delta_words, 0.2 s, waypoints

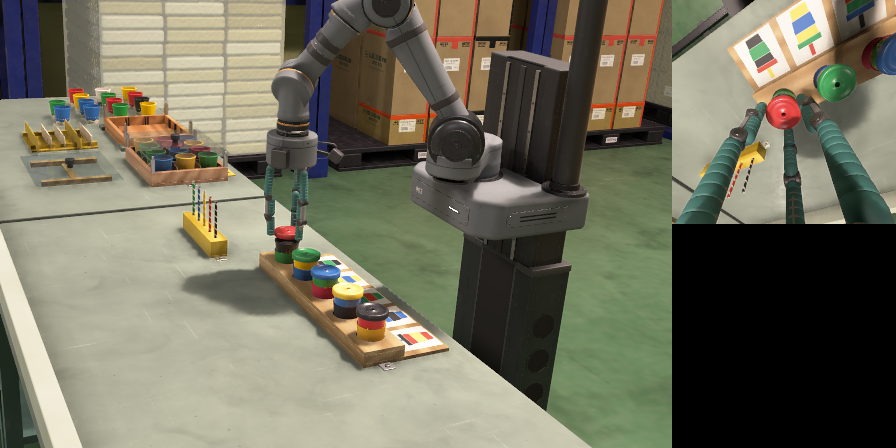R -62 608 1639, 0 100 0, 66 0 -75, 54. Base. Camera 706, 2 34 94, 100 -6 0

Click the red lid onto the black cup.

R down 6 tipaway 0 close 8 B500500500
